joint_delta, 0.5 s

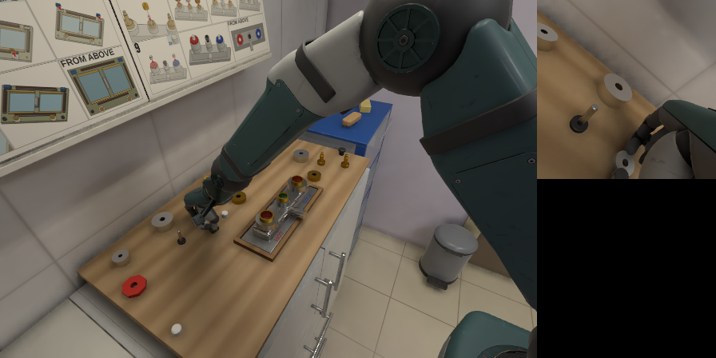R joints 9 37 104 2 0, 655 -85 55, 0 0 -100, 99 -16 0, 10, tips 18 28 107, 18 63 108, 7 43 68. Torso joints 582. Base. Camera 268 228 553, 43 -67 -61, -85 -52 -2

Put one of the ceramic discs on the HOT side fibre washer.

R522426572502500490t499502498i501495498m500501496 B500500500
